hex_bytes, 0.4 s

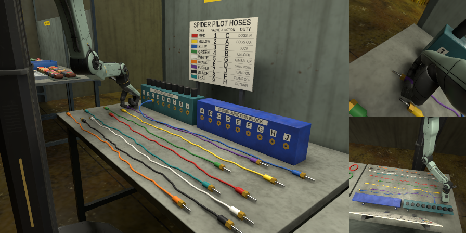R -283 413 1535, -22 98 -2, 69 17 70, 3, tips 23 39 128, 24 70 130, 8 53 82, -13 48 74. Base. Camera 415, 0 29 96, 100 0 0

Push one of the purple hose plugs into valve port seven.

8177EC774800800800FFF8008008008008008008018087CB8008137C8800800800
